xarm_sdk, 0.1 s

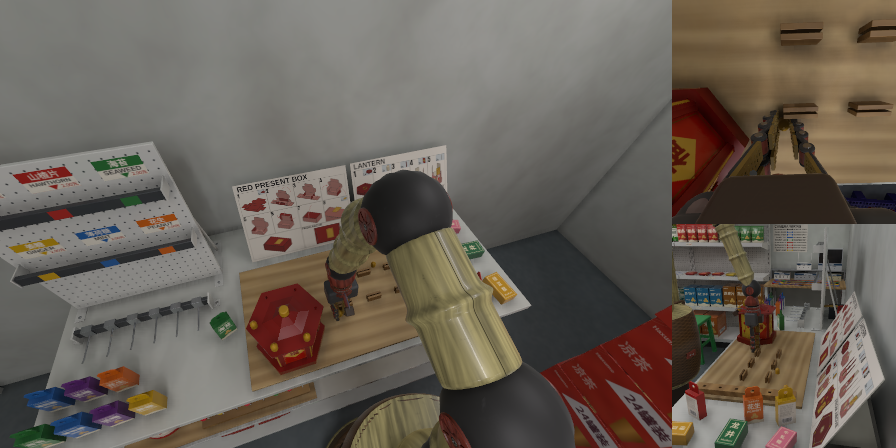R 471 123 36, 0 0 -100, 20 -98 0, 16. Camera 55 185 945, 66 -7 -75, -11 -99 0
arm.set_servo_cartesian([470.7, 122.7, 36.2, 179.9, -0.1, 11.8])
arm.set_gripper_position(103)

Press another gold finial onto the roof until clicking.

arm.set_servo_cartesian([470.7, 122.8, 36.3, 179.9, -0.1, 11.8])
arm.set_gripper_position(56)
